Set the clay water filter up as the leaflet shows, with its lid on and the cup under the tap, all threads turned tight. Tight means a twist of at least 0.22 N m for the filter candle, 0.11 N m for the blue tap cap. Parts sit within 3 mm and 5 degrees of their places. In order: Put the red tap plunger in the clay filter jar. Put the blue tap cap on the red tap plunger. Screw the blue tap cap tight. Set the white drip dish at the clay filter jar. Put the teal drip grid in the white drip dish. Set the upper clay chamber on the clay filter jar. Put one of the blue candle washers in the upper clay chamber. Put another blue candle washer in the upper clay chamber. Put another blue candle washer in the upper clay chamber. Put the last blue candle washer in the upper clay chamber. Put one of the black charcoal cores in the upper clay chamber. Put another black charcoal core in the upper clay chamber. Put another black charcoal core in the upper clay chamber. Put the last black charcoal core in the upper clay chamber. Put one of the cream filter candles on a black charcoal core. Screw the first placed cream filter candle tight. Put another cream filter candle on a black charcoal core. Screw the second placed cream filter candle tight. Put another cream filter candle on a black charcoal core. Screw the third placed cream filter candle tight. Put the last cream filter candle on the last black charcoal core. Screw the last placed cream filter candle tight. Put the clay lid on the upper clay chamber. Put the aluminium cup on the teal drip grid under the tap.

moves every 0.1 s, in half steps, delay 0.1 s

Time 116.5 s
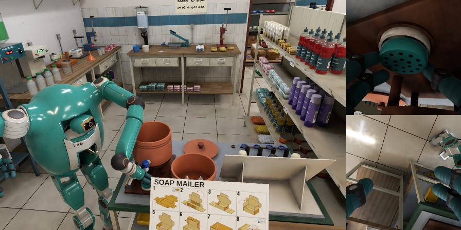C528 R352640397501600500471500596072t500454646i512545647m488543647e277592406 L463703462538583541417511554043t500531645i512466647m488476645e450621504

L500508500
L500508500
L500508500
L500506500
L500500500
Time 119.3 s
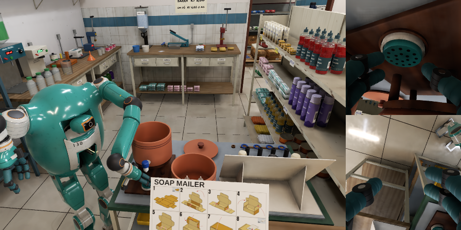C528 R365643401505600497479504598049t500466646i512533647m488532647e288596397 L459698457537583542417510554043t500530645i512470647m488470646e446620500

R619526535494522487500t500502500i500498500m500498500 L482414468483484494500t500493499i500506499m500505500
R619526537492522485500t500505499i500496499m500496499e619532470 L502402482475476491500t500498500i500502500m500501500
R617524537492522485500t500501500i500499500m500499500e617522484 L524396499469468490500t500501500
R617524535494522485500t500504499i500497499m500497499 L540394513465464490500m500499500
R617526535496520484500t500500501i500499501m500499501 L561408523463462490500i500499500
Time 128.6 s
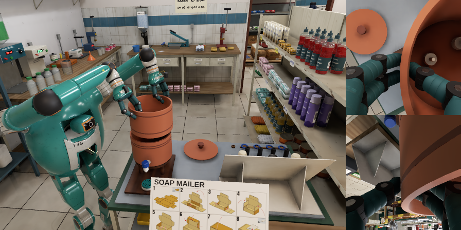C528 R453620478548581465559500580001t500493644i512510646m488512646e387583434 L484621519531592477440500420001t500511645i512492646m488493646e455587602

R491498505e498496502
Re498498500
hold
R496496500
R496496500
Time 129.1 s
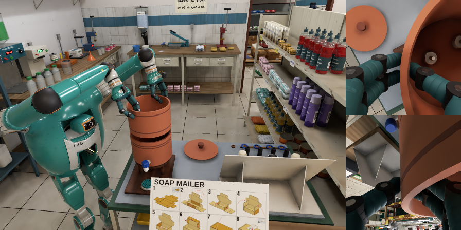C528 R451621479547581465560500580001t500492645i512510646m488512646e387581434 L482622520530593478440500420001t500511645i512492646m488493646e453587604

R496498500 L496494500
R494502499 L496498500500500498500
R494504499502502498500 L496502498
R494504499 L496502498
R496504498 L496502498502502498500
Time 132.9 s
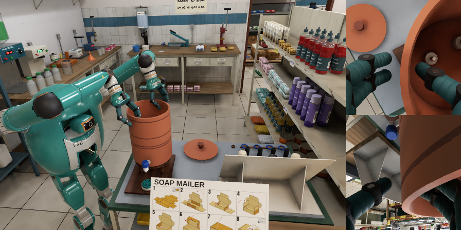C528 R450628479548581465561499579028t500477645i512522646m488522647e388585432 L482628519531592478439502420028t500523645i512478646m488478646e454588605

R496482502 L498484502t500513500i500487500m500488500
R497456506 L496472502m500489500
R500426514e485450524 L495456505t500506500
R487418506502500502500e469438514 L493446505
R457434479505500505500e456450481 L493442505
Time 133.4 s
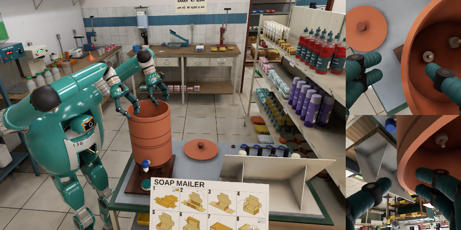C528 R449616481548581465561499579028t500477645i512522646m488522647e386579435 L481621520531592478439502420052t500535645i512466646m488467646e454587604

R432470452507500509500e437462445 L494448503
R413512428507500511500e430486420 L496462498
R408538418510500513500e428516402 L498480498
R408542420512500515500e427528406 L500490500
R410540422510500515500
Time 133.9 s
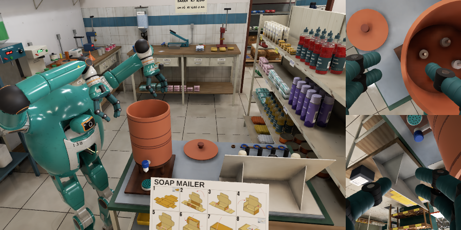C528 R428615464540587471561498579028t500477645i512522646m488522647e369573419 L480611521531592478439502421052t500535645i512465646m488466646e453584602

R413532424510500515500
R410528422510500515500
R410528422510500515500
R410528422510502515500
R412526422510502517500e379530462
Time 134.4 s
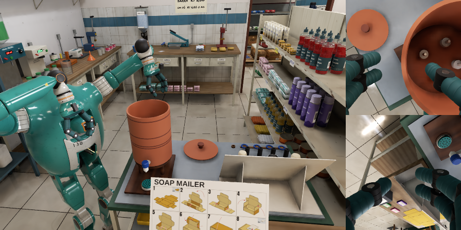C528 R403624443529594480561498579028t500477645i512522646m488522647e344582398 L480610521531592478439502421052t500535645i512465646m488466646e453584602

R412526422510500517500
R412526422510500515500
R412526422510500515500
R412524422510500515500
R412524422510500515500
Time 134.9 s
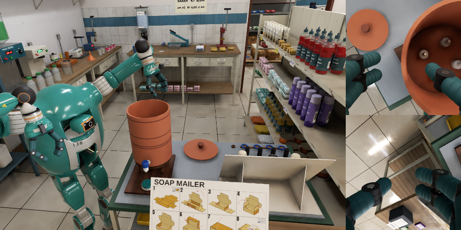C528 R379632421515598490561499579028t500477645i512522646m488522647e309591392 L480611521531592478439502420052t500535645i512465646m488466646e453584602

R413526424510500513500
R415526425508500513500
R421522431508500513500
R439518445505500511500
R459512462503500508500
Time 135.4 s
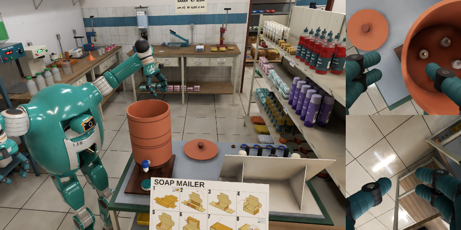C528 R356638401503600499561499579028t500477645i512522646m488522647e281593402 L480610521531592478439502420052t500535645i512465646m488466646e453584602

R475508479
R491502491500500502500
hold
hold
hold
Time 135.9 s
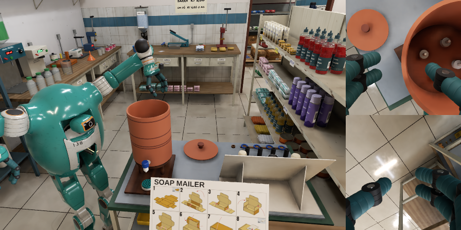C528 R351640397500600501561499579028t500477645i512522646m488522647e277593405 L480610521531592478439502420052t500535645i512465646m488466646e453584602

hold
L500502500
hold
R500502500
hold
R500500500
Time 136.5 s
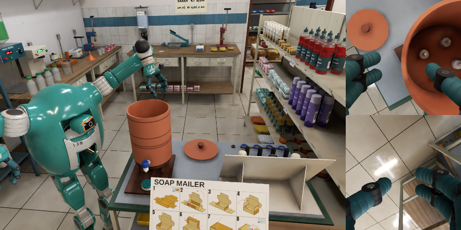C528 R351640397500600500561500579028t500477645i512522646m488522647e277593405 L480611521531592478439502420052t500535645i512465646m488466646e453584602

hold
B499501499
B497503497
B494507494
B491511491
B488515487
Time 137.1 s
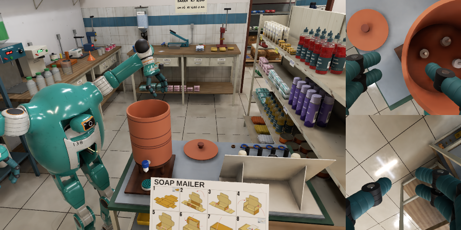C528 R350640399500600501562499578028t500477645i512522646m488522647e276593408 L480611521531593478438502421052t500535645i512465646m488466646e454584603

B485518484
B482521481
B479524479
L500500502 B477527476
B475529474
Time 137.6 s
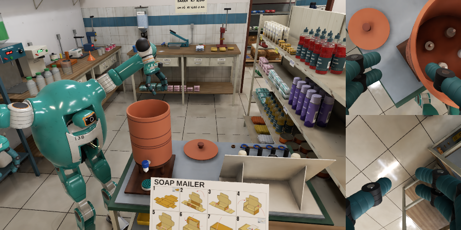C528 R340640415500600500567499574028t500477645i512522646m488522647e268593427 L479611528529593476433502426052t500535645i512465646m488466646e459584610

B473532472
B472534470
B471536468
B469537467
B469538467
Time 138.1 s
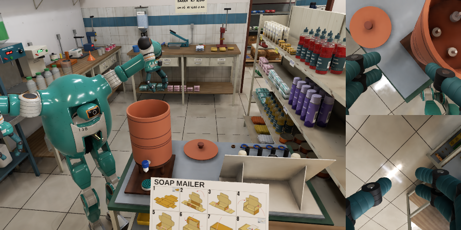C528 R328640441501600500575499566028t500477645i512522646m488522647e258593460 L478611537526593473425502434052t500535645i512465646m488466646e467584621

B468539466
B468539466
B468539466
B468538467
B469537467
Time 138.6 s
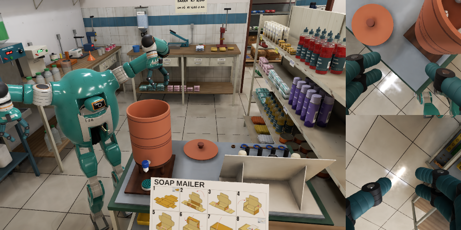C528 R318640473501600500583499555028t500477645i512522646m488522647e251593500 L479611548522592469417502444052t500535645i512465646m488466646e479584633

B470537468
B472535470
B473533471
B474530473
B477527476
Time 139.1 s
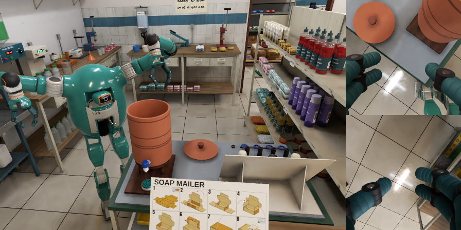C528 R312640502501600500589500545028t500477645i512522646m488522647e249593539 L482611558519592467411502455052t500535645i512465646m488466646e492584642

B479525478
B481522480
B484519483
B487516486
B490512489
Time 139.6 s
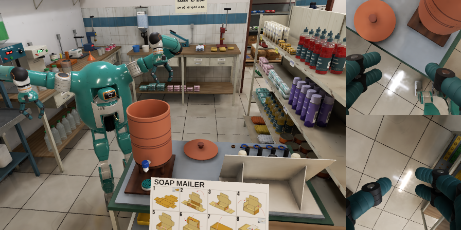C528 R310640522501600500593500538028t500477645i512522646m488522647e250593564 L484611565516592465408502462052t500535645i512465646m488466646e501584648

B493508492
B496504496
hold
B500502498
B500505495
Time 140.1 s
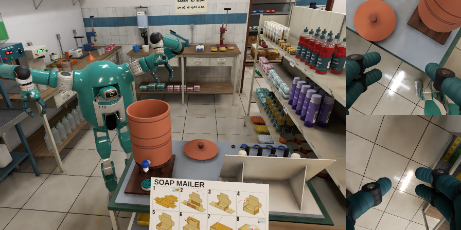C528 R309640526501600500593500536028t500477645i512522646m488522647e251593572 L484611566515592465407502464052t500535645i512465646m488466646e503584649

B499508493
B498511490
B499514487
B499517485
B499519482
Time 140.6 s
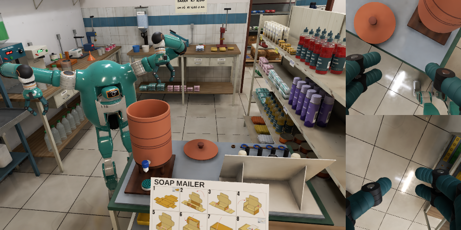C528 R311640531501600500595499532028t500477645i512522646m488522647e253593578 L486611564514592465406502467052t500535645i512465646m488466646e508584647

B498521480
B498524478
B498526476
B499528474
B499530472
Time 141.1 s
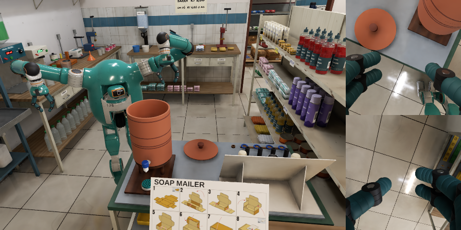C528 R314640543501600500597499524028t500477645i512522646m488522647e261593593 L492611560511592464403502475052t500535645i512465646m488466646e520584641

B498532470
B498534469
B498535467
B498536466
B498537465
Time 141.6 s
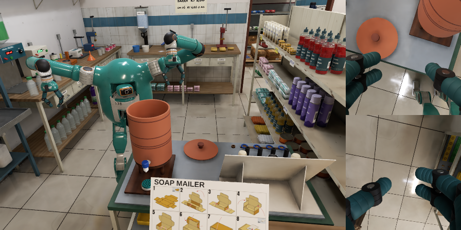C528 R321640558501600500599499513028t500477645i512522646m488522647e273593614 L500611554507592462401502487052t500535645i512465646m488466646e537584631

B498538465
B498538465
B498539464
B498539463
B498539464
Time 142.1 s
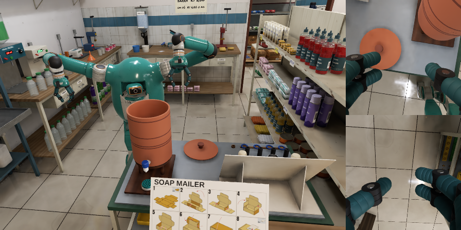C528 R331640574501600500600499499028t500477645i512522646m488522647e291593636 L508611545501592462400502501052t500535645i512465646m488466646e555584617

B498539464
B499538464
B499537465
B498537466
B498535468
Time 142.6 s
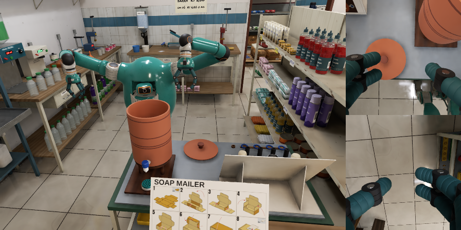C528 R343640588501600500599499485028t500477645i512522646m488522647e313593655 L514611535496593462401502515052t500535645i512465646m488466646e571584600

B498534468
B498532470
B498530472
B498528473
B499527475
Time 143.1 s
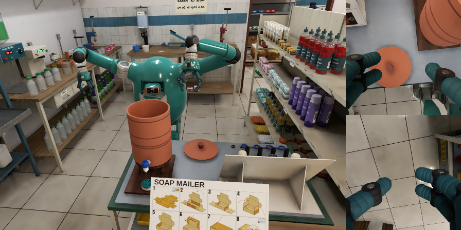C528 R355640599500600500596499474028t500477645i512522646m488522647e333593669 L519611527492592463403502526052t500535645i512465646m488466646e583584584

B499525477
B498522479
B498520481
B499517484
B499514487
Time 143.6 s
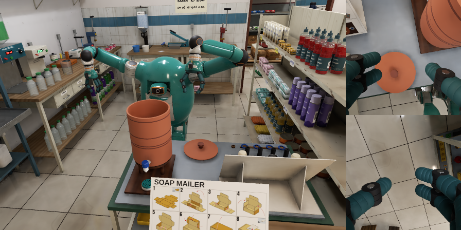C528 R364640606500600500594500466028t500477645i512522646m488522647e348593678 L521611521489592464406502534052t500535645i512465646m488466646e590584571

B499512489
B500509491
B500506494
hold
hold
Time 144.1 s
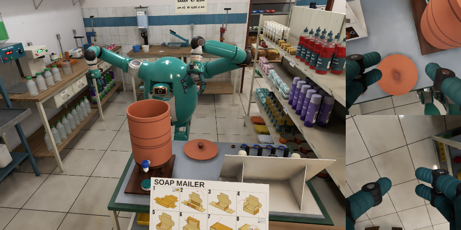C528 R368640608500600500593500463028t500477645i512522646m488522647e356593682 L522611518487592464407502537052t500535645i512465646m488466646e593584565

hold
hold
hold
hold
L510512503502496502500
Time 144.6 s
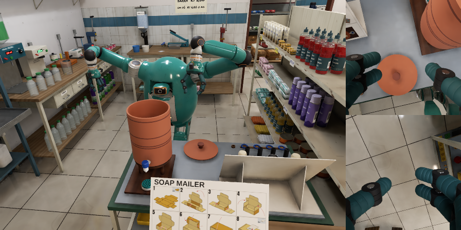C528 R368640608500600500593500463028t500477645i512522646m488522647e356593682 L522611518487592464407502537052t500535645i512465646m488466646e593584565

L523526505504488504500
L542544511509480505500
L558560513511474507500
L568574516513468509500
L575580520515464508500
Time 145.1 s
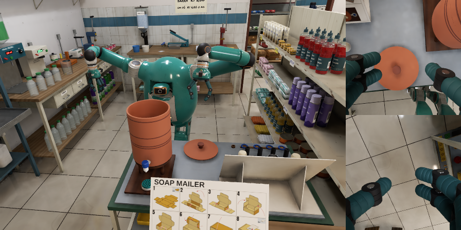C528 R368640608500600500593499463028t500477645i512522646m488522647e356593682 L532622520489594468402495520052t500535645i512465646m488466646e600588571

L579584519515462506500
L577582517515464506500
L577584519515462506500
L577582519513462505500
L579584519513462505500e518516554
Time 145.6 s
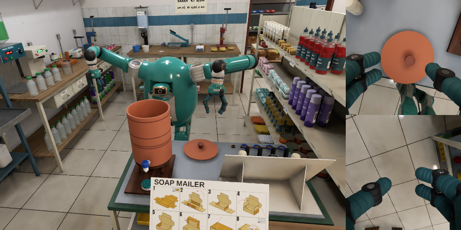C528 R368640608500600500593499463028t500477645i512522646m488522647e356593682 L554646526492597478402488483052t500535645i512465646m488466646e611595589

L577582517513462505500e516514549
L577582517512462503500e509506539
L577584519514460500500e506502532
L577582517512460501500e505502524
L577582517510462501500e502500516
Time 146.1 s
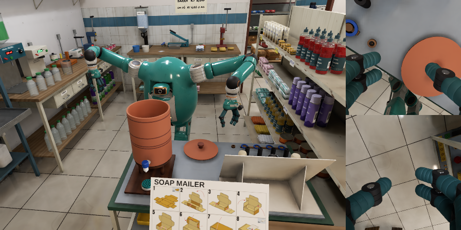C528 R368640608501600500593499462028t500477645i512522646m488522647e356593682 L576669532495599488416490447052t500535645i512465646m488466646e615598602

L577582519512462499500e501498506
L577584519512462499500
L570576514510464499500
L562568513508468497500
L546548511506476497500
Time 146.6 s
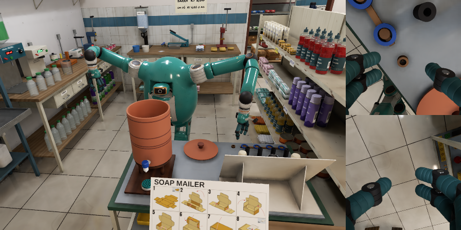C528 R368640608500600500593499463028t500477645i512522646m488522647e356593682 L596691537498600498440497420052t500535645i512465646m488466646e615597602

L531530508504484498500
L515514504
hold
hold
hold
L500500500
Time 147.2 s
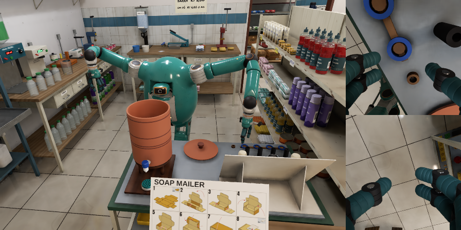C528 R367640608500600500593500462028t500477645i512522646m488522647e356593682 L602697539500600500448500415052t500535645i512465646m488466646e614597599

L500506500
L502516500
L504528502
L506542501
L506548501
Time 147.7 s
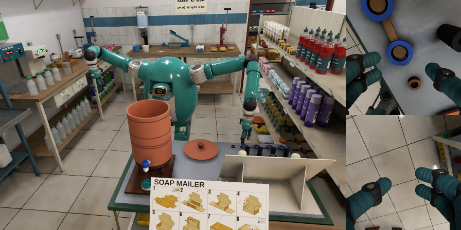C528 R367640608500600500593499463028t500477645i512522646m488522647e356593682 L602701539500600500447500415052t500535645i512465646m488466646e614597597

L504544502
L504534502
L502522502
L500510502
L500502500
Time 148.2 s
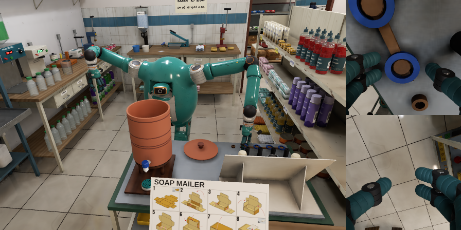C528 R368640608500600500593499463028t500477645i512522646m488522647e356593682 L604711539500600500447500415052t500535645i512465646m488466646e612599590

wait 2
Lt500492500i500508500m500508500
Lt500499500i500501500m500501500
Lt500495499i500503500m500504500
Lt500494499i500504500m500505500
Lt500494499
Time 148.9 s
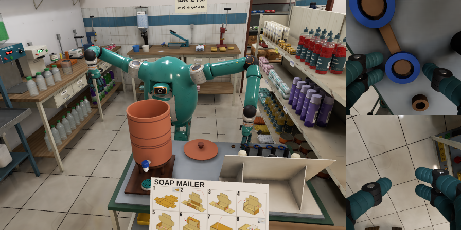C528 R368640608500600500593499463028t500477645i512522646m488522647e356593682 L604711539500600500447500415046t500531645i512468646m488468646e612599590

Lm500505499
Lt500497499i500504499m500506499
Lt500496499m500505499
L500502500
hold
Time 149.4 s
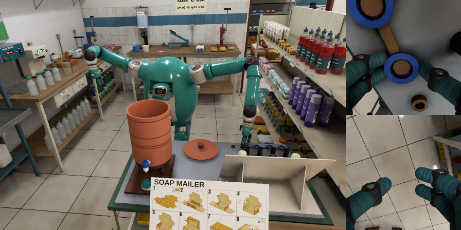C528 R368640608500600500593500463028t500477645i512522646m488522647e356593682 L604711539500600500447500415036t500526644i512473646m488473646e612599590

Li500502500
Lm500503500
hold
L498496500500498500500
L496484498
L487468495500492500500
L473450491498482500500
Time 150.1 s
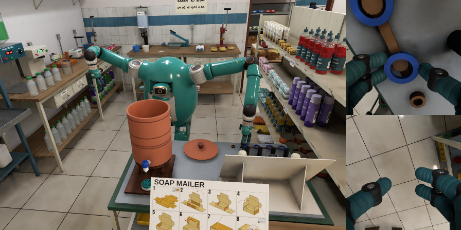C528 R368640608500600500593500463028t500477645i512522646m488522647e356593682 L603709539500600500449500414036t500526644i512473646m488473646e612598591

L452436483498472502500
L433426478498462504500
L423422475498456504500
L418422473498454504500
L414422472498452504500
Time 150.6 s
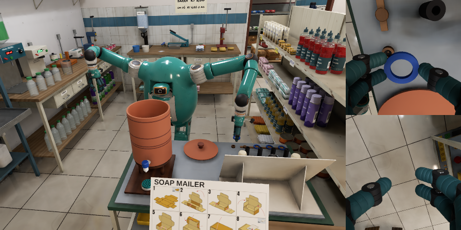C528 R368640608500600500593500462028t500477645i512522646m488522647e356593682 L586690533498600497480496402036t500526644i512473646m488473646e613597596

L416422471498452504500
L416422471499450506500
L414422472499450506500
L416424471499452506500
L414422472499450506500
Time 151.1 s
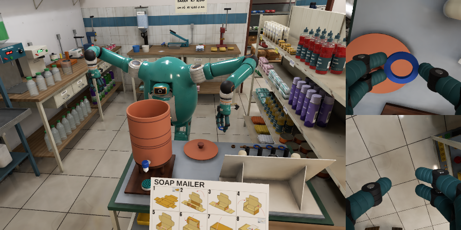C528 R368640608500600500593500463028t500477645i512522646m488522647e356593682 L562668525496600493526494404036t500526644i512473646m488473646e611596588

L416422471499450506500
L416422469499452508500
L416422471499452508500
L416422471499452508500e451478441
L414422472499450508500e443472440
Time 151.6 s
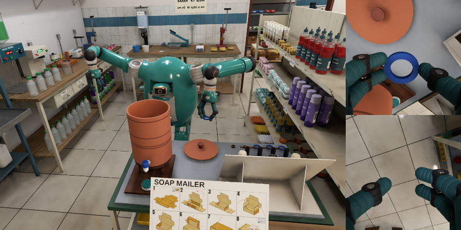C528 R368640608500600500593500463028t500477645i512522646m488522647e356593682 L539646517494599489567496426036t500526644i512473646m488473646e602594571

L414422472499450510500e439470443
L414426472499452510500e433470447
L416422469499452510500e426464452
L414422470499452510500e425466458
L412432472501452510500e417470459
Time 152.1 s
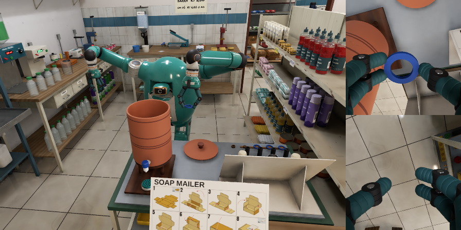C528 R368640608500600500593500462028t500477645i512522646m488522647e356593682 L515624508491598484594503465036t500526644i512473646m488473646e584585556

L406440469499452512500e411468466
L399454465499452512500e406468473
L397478466501452512500
L393496466501452512500
L406510471501458510500
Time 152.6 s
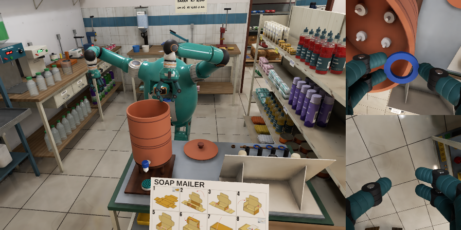C528 R368640608500600500593500462028t500477645i512522646m488522647e356593682 L491612500489598481599512506036t500526644i512473646m488473646e558577547

L433528480503470506500
L454538485506480501500e451500496
L466552486510484499500e450488504
L476570485515490494500e451506496
L492582485519496490500
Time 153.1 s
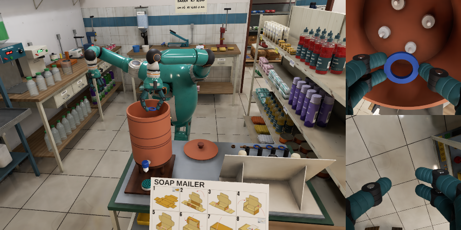C528 R368640608500600500593500463028t500477645i512522646m488522647e356592682 L472622494492598485593513535036t500526644i512473646m488473646e539576544

L506588485519500490500
L513568488513500492500
L513550494509500495500
L508528497506500497500
hold
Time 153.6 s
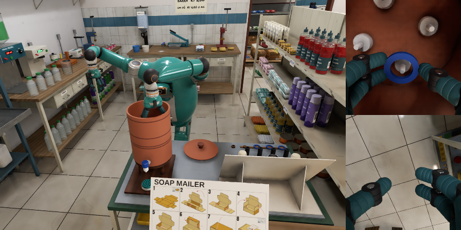C528 R368640608500600500593500463028t500477645i512522646m488522647e356593682 L474641491499600499593501537036t500526644i512473646m488473646e532585539

L500502500
L500500500
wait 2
L500502498
L502506496
L503508494502500498500
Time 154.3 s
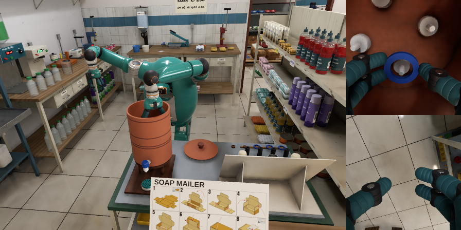C528 R368640608500600500593499462028t500477645i512522646m488522647e356593682 L474642491499600499593501537036t500526644i512473646m488473646e531586539

L503508494
L502508496500500500500
L503508494
L503510494
L501510494
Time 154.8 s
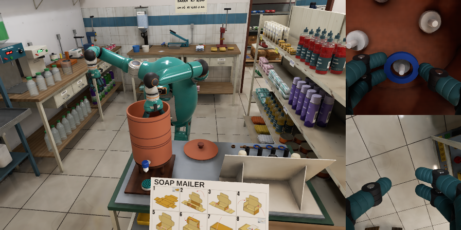C528 R368640608500600500593499463028t500477645i512522646m488522647e356593682 L475644489500600500593500537036t500526644i512473646m488473646e531588538

L501508494
L502508496
L502510498
L502510498
L502510500
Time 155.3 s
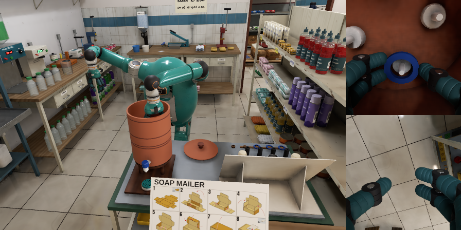C528 R368640608500600500593500463028t500477645i512522646m488522647e356593682 L475646488500600500593500537036t500526644i512473646m488473646e531589538

L500512500
L500512500
L500510500
L500506500
L500500500
